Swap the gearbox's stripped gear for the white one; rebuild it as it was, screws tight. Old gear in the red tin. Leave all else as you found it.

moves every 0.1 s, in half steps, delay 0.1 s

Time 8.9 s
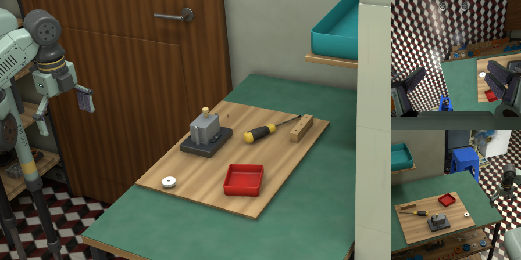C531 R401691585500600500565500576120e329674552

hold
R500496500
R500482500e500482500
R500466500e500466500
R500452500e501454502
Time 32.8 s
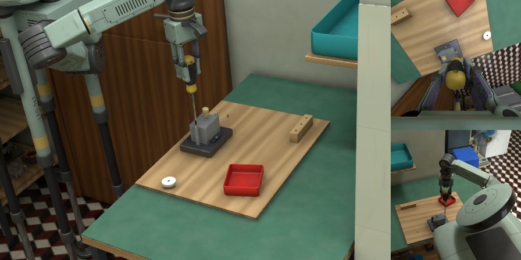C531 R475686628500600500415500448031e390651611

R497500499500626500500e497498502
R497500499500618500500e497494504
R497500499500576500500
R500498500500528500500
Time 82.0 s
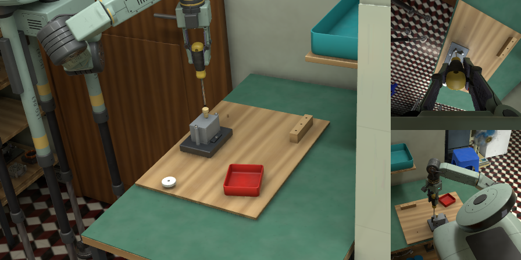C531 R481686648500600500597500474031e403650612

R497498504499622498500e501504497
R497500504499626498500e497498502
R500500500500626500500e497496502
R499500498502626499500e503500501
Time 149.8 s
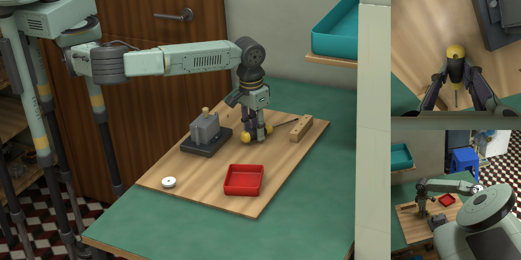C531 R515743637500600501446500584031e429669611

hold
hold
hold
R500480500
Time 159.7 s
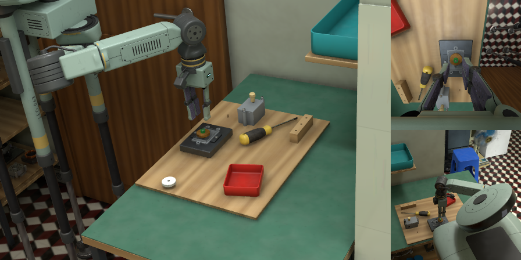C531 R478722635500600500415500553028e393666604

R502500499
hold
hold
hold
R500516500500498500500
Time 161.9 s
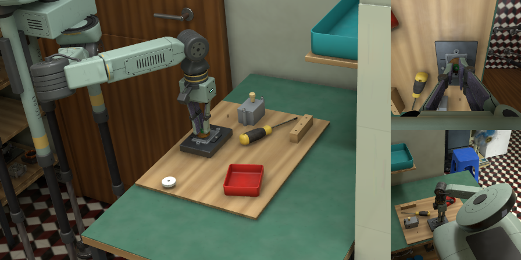C531 R479733635500600500415500552012e394671603

R500476500500500500497
R500478500500500500497
R500486500500500500497
R500496500500500500497
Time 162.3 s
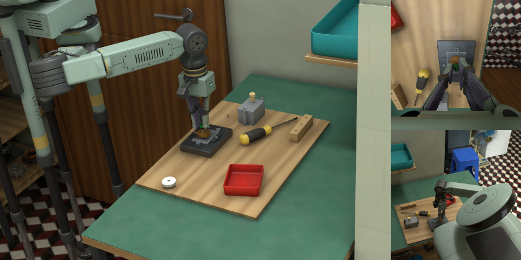C531 R479729635500600500415500552012e394668603

R500500500500500500497
R500500500500500500497
R500500500500500500497
R500500500500500500497
R499500498500500500497
R492500486500500500497
R481500469500500500497
R468500451500500500497e453514498
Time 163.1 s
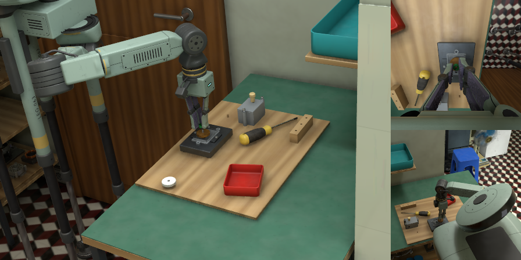C531 R478728633500600500415500552012e393668603

R458502436500502500497e443518500
R455508431500502500497
R459518434500502500505
R471538456
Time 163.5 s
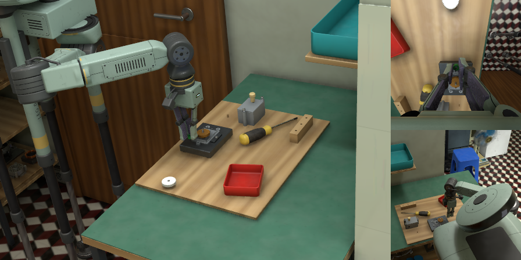C531 R469730620500600500415500553012e382671603

R486556478
R497556495
R499546498
R500536500
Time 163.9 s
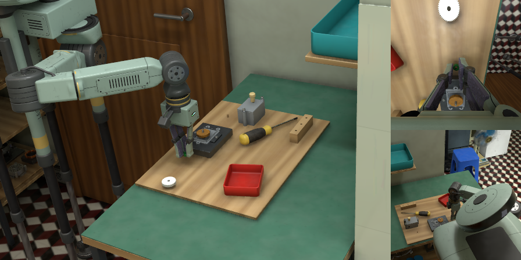C531 R467740616500600500415500553012e377676603

R500526500
R501516502
R501506502500500500516
hold
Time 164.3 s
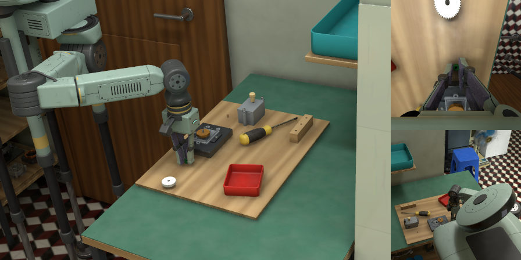C531 R466745616500600500415500553012e377679602

hold
hold
hold
hold
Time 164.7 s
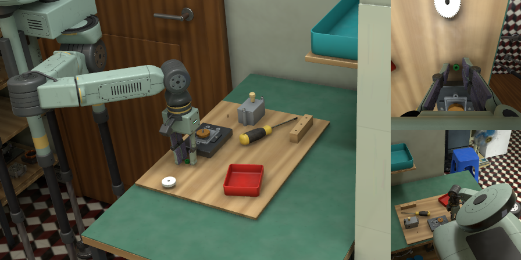C531 R467745616500600500415500553028e377679602

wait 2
R500484500
R500464500
R500444500
R500430500e501474506
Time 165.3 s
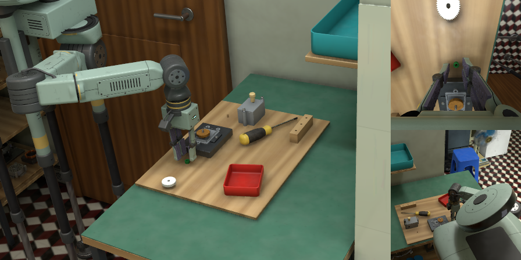C531 R466740616500600500415500553028e377677603

R504426507
R512432518500500500524
R529456544
R539480563
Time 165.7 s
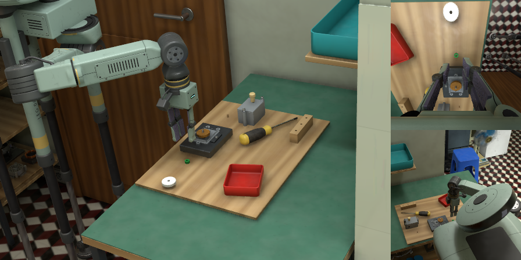C531 R468725619500600500415500553032e378671604

R542496568
R538500561
R530500545
R523500533
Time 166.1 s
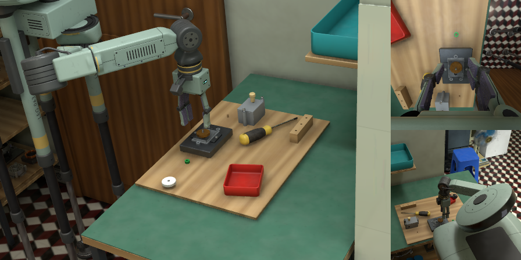C531 R476724632500600500415500553052e389667604

R511500517
hold
hold
hold
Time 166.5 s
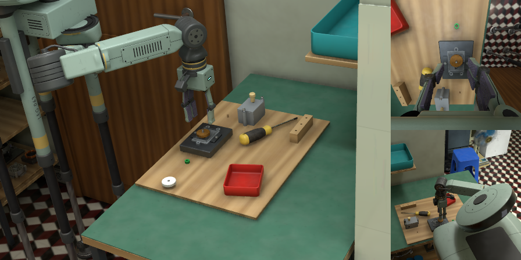C531 R478724635500600500415500553052e393666604

hold
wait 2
R501516502
R501534502500498500500e505522493
R501544502
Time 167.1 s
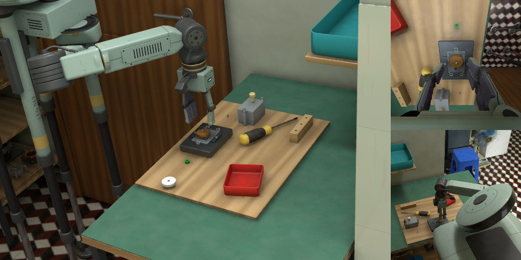C531 R478726635500600500415500553052e393666604

R501544502
R499538503
R498528501
R500514500
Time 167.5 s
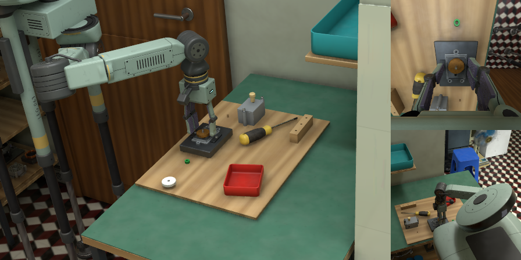C531 R478735635500600500415500552052e394671603

hold
R500500500
R500500500500500500479
hold
hold
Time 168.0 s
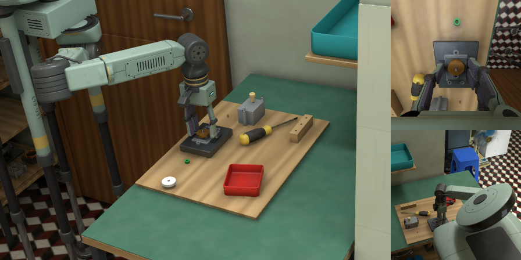C531 R479736635500600500415500552052e394671602

hold
hold
hold
hold
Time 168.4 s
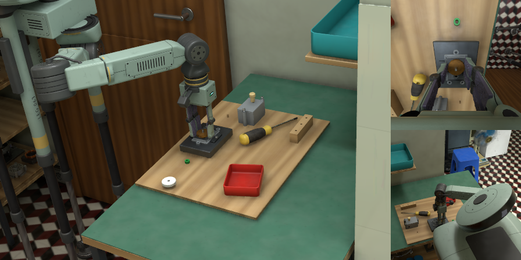C531 R479736635500600500415500552036e394671602

R500500500500500500493
R500494500500500500504
R500484500
R500474500
R500468500
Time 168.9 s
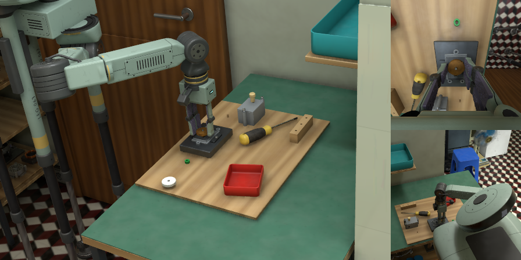C531 R479734635500600500415500552036e394671603

R500470500
R500474500
R500482500
hold
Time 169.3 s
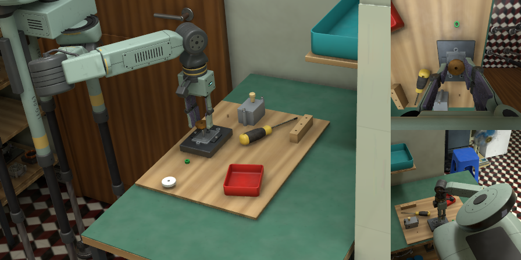C531 R479728635500600500415500552036e394668604

hold
R500500500
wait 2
R509500483500496500500
R518500463500492500500
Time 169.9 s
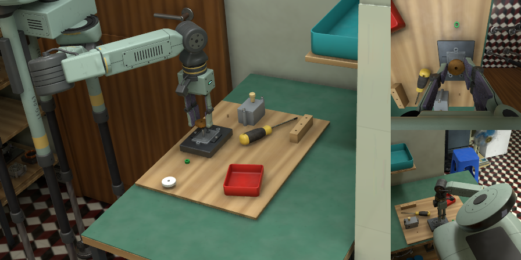C531 R479728635500600500415500552036e394667604

R529500441500490500500
R534500426500488500500
R539500414500484500500
R544500407499482498500
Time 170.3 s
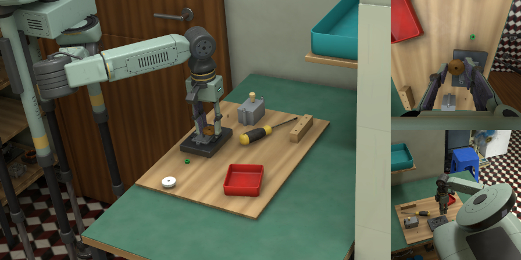C531 R485727622500600501411499545036e396670603

R545502404497482499500e535522497
R544500407497484499500
R545500409497484499500
R544500407497484499500
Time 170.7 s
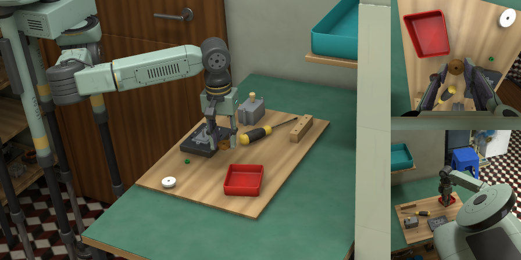C531 R494728602500600501406499533036e403674602

R541504418497484499500
R533508431497486499500
R521518456
R511522478
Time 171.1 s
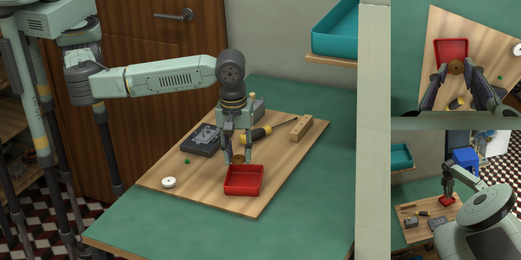C531 R502729586499600501403499523036e413676603

R503516494499498498500
hold
hold
hold
R500516500
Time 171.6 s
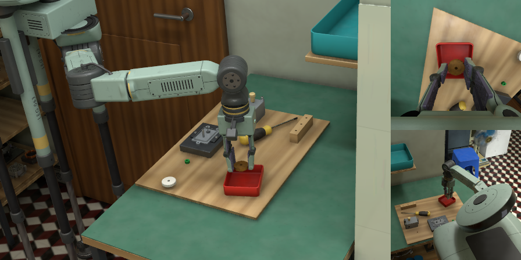C531 R503731585500600500402500522036e414678603

R500532500
R500540500
R500536500
R500530500
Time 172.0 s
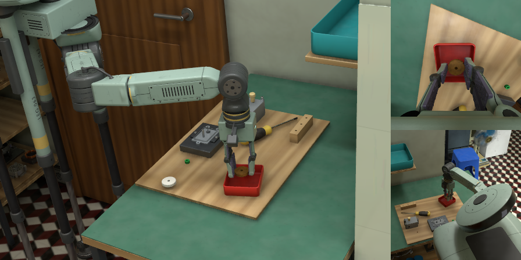C531 R503737585500600500402500522036e414681603

R500526500
R500516500
R500506500500500500510
R500498500500500500508
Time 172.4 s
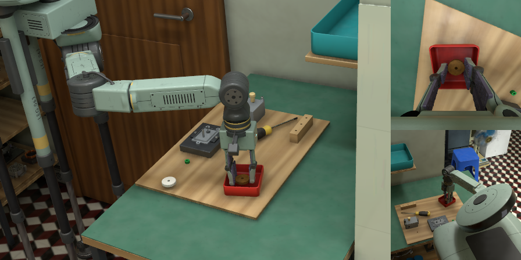C531 R503742585500600500402500522036e414683602

hold
hold
R500500500
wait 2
R498484501
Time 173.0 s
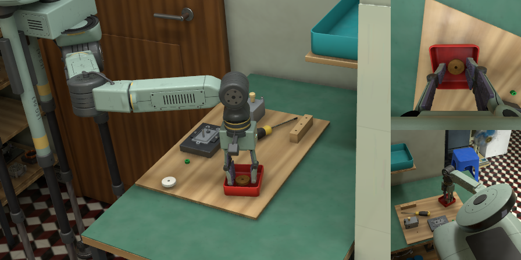C531 R503742585500600500402500522044e414683602

R496468500
R489452501500504500500
R477448504500506500500
R458454507500508500500
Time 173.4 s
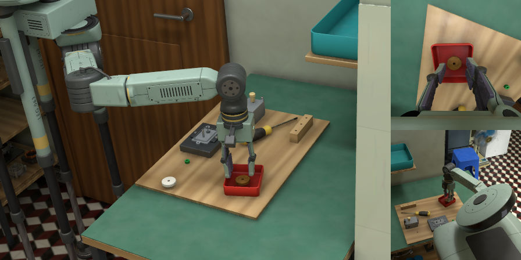C531 R501735585500600500403500524044e413680603

R440468508500512500500
R421482510500516500500
R411494513500518500508
R405500514501518502500e406500500
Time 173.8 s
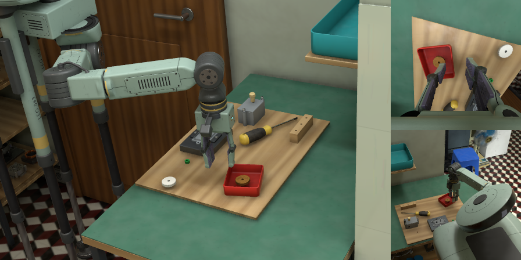C531 R488729587501600499405501533044e401675602

R401500516501518502500
R403500515503518501500
R405502514503520501500
R413504512501518502500
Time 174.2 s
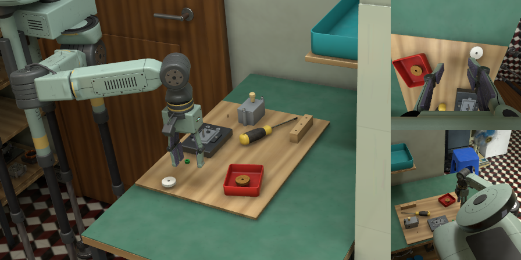C531 R468729590501600499411501545052e380675603

R428506510501514502500
R454514507501508502500
R480518504503504501500
R494514501
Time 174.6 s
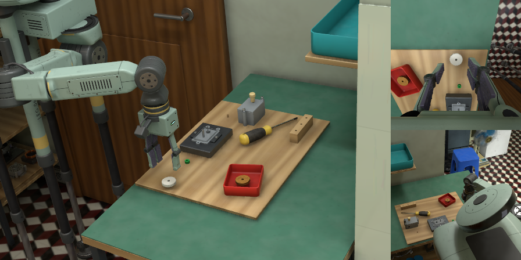C531 R455731592500600499415501552052e366674607

hold
hold
hold
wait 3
R502516499
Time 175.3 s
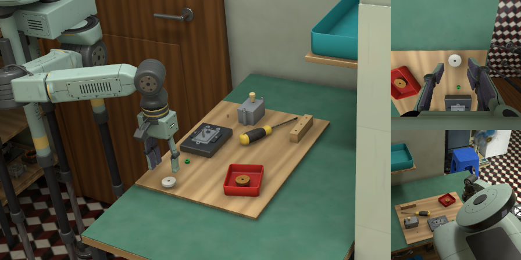C531 R454732592500600500415500553052e365675607

R503534498498498501500
R504546500
R504544500
R502536499
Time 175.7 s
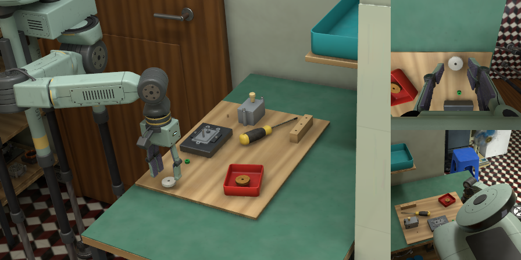C531 R455739592500600500415500552052e366678606

R500528500
R500516500
hold
hold
